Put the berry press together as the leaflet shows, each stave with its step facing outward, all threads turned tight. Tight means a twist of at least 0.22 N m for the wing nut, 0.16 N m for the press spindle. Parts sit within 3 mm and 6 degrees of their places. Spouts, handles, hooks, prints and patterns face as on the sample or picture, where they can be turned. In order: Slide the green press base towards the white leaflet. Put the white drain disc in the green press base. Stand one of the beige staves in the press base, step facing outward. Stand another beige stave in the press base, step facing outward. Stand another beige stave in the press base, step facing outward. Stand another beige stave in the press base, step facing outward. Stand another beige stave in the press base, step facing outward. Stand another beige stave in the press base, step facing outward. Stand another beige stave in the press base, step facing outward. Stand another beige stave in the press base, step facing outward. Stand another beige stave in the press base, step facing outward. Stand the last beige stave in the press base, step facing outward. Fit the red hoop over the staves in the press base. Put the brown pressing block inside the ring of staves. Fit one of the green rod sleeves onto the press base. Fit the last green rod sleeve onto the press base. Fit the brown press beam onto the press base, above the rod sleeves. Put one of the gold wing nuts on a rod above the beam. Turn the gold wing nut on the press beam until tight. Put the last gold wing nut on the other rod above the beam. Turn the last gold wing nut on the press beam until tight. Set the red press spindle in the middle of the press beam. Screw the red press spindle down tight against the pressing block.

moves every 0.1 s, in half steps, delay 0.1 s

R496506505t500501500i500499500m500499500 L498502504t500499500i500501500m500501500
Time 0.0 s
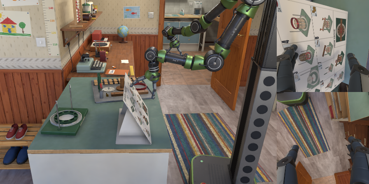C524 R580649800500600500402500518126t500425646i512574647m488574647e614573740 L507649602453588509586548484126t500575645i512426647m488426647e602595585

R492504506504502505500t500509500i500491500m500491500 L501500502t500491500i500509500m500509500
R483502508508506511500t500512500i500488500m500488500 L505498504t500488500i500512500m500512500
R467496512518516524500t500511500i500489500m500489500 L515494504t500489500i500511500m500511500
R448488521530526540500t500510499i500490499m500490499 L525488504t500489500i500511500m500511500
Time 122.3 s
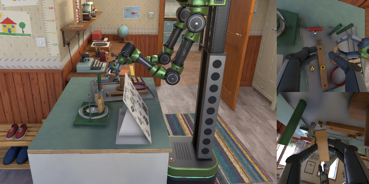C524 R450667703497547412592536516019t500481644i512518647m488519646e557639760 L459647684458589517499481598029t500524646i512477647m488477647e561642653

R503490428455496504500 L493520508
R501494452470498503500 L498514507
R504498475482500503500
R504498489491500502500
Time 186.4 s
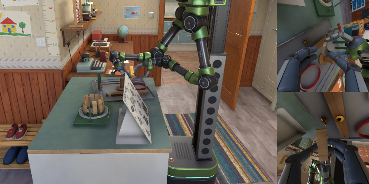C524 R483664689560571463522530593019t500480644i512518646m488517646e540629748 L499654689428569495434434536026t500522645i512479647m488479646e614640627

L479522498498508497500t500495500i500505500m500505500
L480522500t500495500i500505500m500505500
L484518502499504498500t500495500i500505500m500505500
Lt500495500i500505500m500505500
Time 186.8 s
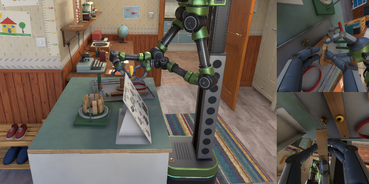C524 R483664689560571463522530593019t500480644i512518646m488517646e540629748 L495657688429570497435436539014t500516645i512484647m488485646e615641629

L498506504t500495500i500505500m500505500
Lt500495500i500505500m500505500
Lt500501500i500505500m500501500
Lt500495497i500504498m500504498
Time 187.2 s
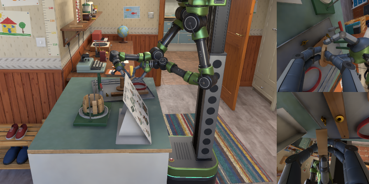C524 R483664689560571463522530593019t500480644i512518646m488517646e540629748 L494658688429570497435436540006t500512646i512489647m488489647e615641631

Lt500484492i500511494m500512494
Lt500474486i500518491m500519491
Lt500473485i500520490m500520490
hold
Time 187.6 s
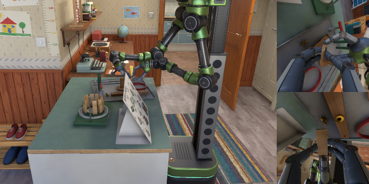C524 R483664689560571463522530593019t500480644i512517646m488517646e540629748 L494658688429570497435436540003t500510644i512490646m488490646e615641631

Lt500475486m500521490
Rt500513496i500488496m500488496
R502498503t500499500i500499500m500499500
Rt500499500i500501500m500501500 L505502504
Rt500498500i500503500m500503500
R501498502t500497500i500504500m500504500 L508502501
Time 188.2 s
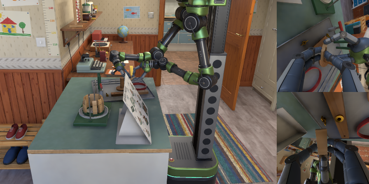C524 R483664689560571463522530593023t500478645i512519647m488518647e540629748 L494658688429570497435436540002t500510644i512490646m488490646e615641631

R500498503t500492500i500510500m500510500 L513504498
R496494505t500483501i500517500m500517500 L512498486502496496500
R494488509t500477501i500523500m500523500 L502486469505486494500
R492484513t500473501i500526500m500527500 L479470446510476490500
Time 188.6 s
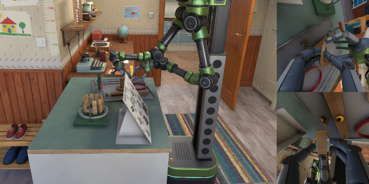C524 R483664689560571463522530593041t500470645i512528647m488527647e540629748 L495658687429571497434436539002t500510644i512490646m488490646e616641630

R493484520502500503500t500473500i500527500m500528500 L454458425515466486500
R498490527505502506500t500474499i500527499m500528499 L431452412518458484500
R506498535508504511500t500481499i500522499m500522499 L416452405520454483500
R517508542514506515500t500488499i500513499 L408454401520454483500
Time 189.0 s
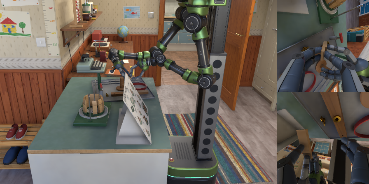C524 R481661692559572463522529593107t500436646i512561648m488561648e539628749 L489652676436576491424439523002t500510644i512490646m488490646e614643637

R525514546515506516500t500495500 L404454399520454483500
R529518548516508518500t500499501 L403460398520454480500
R529518548516508518500t500501500 L402464396520452480500
R530520547517508520500 L402466396520452480500
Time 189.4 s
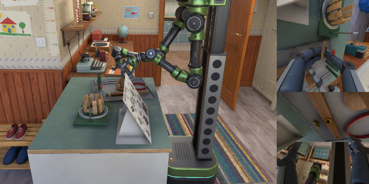C524 R483663699551579467523525594126t500423645i512574647m488574647e546633752 L473645659447584486416446495002t500510644i512490646m488490646e595646649

R530522547516506521500 L402468396520452483500
R530522547516506521500 L401470394520452483500
R532524549514508519500 L402474393520452483500
R532524546516508518500 L402476393520454480500
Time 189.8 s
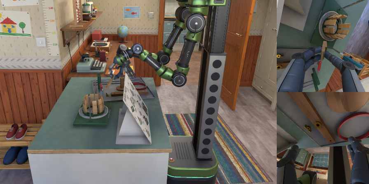C524 R487666706540587472525519595126t500425645i512574647m488574647e555638754 L457641642461591484416458467002t500510644i512490646m488490646e569644652

R532524546517508520500 L402480393520454480500
R531524544517508520500 L401484392518454481500
R532524546517508520500 L403488390520454483500
R532526546516508518500 L407494390520454483500
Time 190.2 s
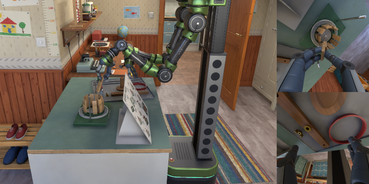C524 R492670714529593479528513595126t500425645i512574647m488574647e566642757 L441638624476596487424473441002t500510644i512490646m488490646e544634647

R532526546514506519500 L408502391520454483500
R531528544514506519500 L418516394520454483500
R531528544516508521500 L427532400518456484500
R532530543517508520500 L455554416518458484500
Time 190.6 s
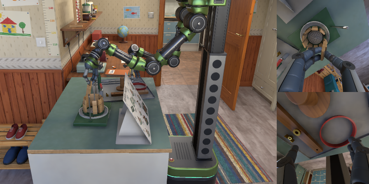C524 R497675722516598487531507595126t500425645i512574647m488574647e579646759 L424639603490599495442491419002t500510644i512490646m488490646e519613636

R531530542517508520500 L487578440518458484500
R529532538516508518500 L516590471516462485500
R525534534513506518500 L532592503512468489500
R519534526510504513500 L535578524507478492500
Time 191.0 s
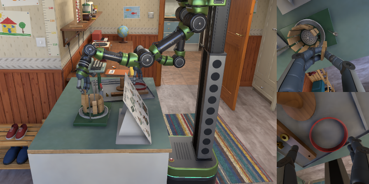C524 R500679728506600495534502594126t500425645i512574647m488574647e588646760 L420649594499600504460503408002t500510644i512490646m488490646e514603630

R513534518506502508500 L532564536
R507528510504502505500 L525546536
R504522505 L517534530
L510518520
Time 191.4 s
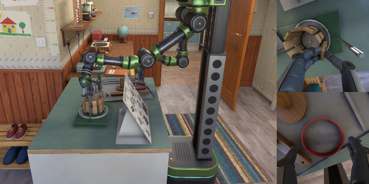C524 R502685731500600500536500593126t500425645i512574647m488574647e595646761 L425661598502600507469507405002t500510644i512490646m488490646e516607633

L508510511
R504504502 L508502507
hold
L506498505500500500500
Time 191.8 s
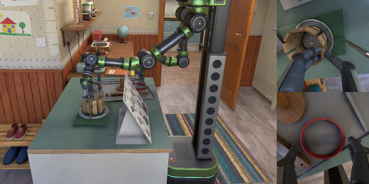C524 R502686731500600500536500593126t500425645i512574647m488574647e596646761 L425663600502600507469507405002t500510644i512490646m488490646e516608633

hold
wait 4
R501502502 L506496501
L504494499
Lt500476487i500521490m500522489
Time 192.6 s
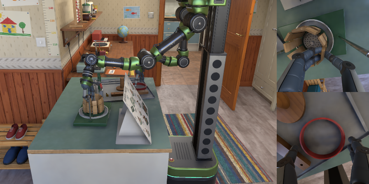C524 R502686731500600500536500593126t500425645i512574647m488574647e596646761 L425663600502600507469508405002t500510644i512490646m488490646e516608633

hold
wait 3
L504500502
L503500500499500498500
L503502500
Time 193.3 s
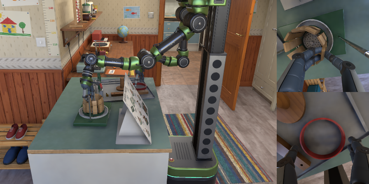C524 R502686731500600500536500593126t500425645i512574647m488574647e596646761 L425663600502600507469508405002t500510644i512490646m488490646e516608633

L504504499
L506508501
L506510501
L507512502
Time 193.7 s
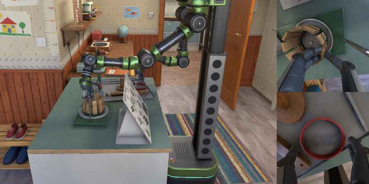C524 R502686731500600500536500593126t500425645i512574647m488574647e596646761 L424664599503600507469508405002t500510644i512490646m488490646e515606633

L508512504
L508512504
L510510503
L508508501
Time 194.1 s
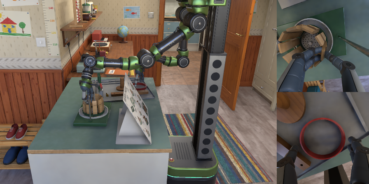C524 R502686731500600500536500593126t500425645i512574647m488574647e596646761 L424666599503600507469508405002t500510644i512490646m488490646e515606633

hold
hold
hold
Ri500501500
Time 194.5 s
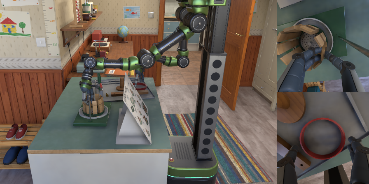C524 R502686731500600500536500593126t500425645i512574647m488574647e596646761 L424668599503600507469508405002t500510644i512490646m488490646e515606633

Rt500496498i500505498m500505498
Rt500486493i500514493m500514493
Rt500478486i500522486m500523486
Rt500477484i500523484m500523484
hold
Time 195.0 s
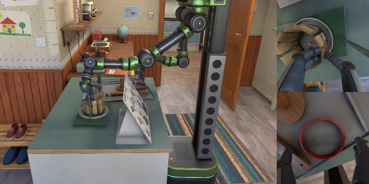C524 R502686731500600500536500593126t500405633i512594635m488594635e596646761 L424668599503600507469508405002t500510644i512490646m488490646e515606633

hold
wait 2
Rt500504503i500495503m500495503 L508496504t500482491i500516492m500517492
R503500500t500513509i500487509m500487509 Lt500494498i500506498m500506498
Ri500487508m500487508 Lt500501500i500499500m500499500
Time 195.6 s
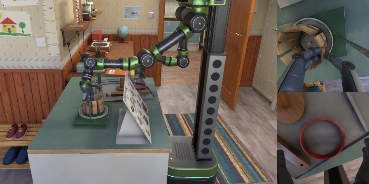C524 R502686731500600500536500593126t500398628i512599630m488600630e596646761 L424668599503600507469508405003t500510644i512490646m488490646e515606633

Rt500510507i500490506m500490507 L508494504t500502500i500498500m500498500
Rt500506503i500494503m500494503 L507486502t500503500i500497500m500497500
Rt500510505i500492504m500491504 L507476502t500503500i500496500m500496500
R501508504t500504502i500499501m500497502 L507458502t500511500i500489500m500490500
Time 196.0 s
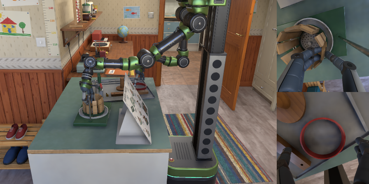C524 R502686731500600500536500593126t500412637i512586639m488586639e596646761 L424667599503600507469507405009t500514645i512487646m488487646e515606633

R500516503t500506504i500497502m500495503 L507446502
R500528503t500509505i500494503m500493504 L507444502i500493500m500493500
R500536503t500496498i500502499m500503498 L507454502
R502536503 L507472502
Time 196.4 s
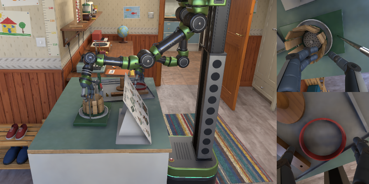C524 R502688731500600500536500593126t500419642i512582641m488581642e596646761 L424660599503600507469507405027t500523645i512478646m488479646e515606633

R502528503
L507494502
R501508502500500500500
hold
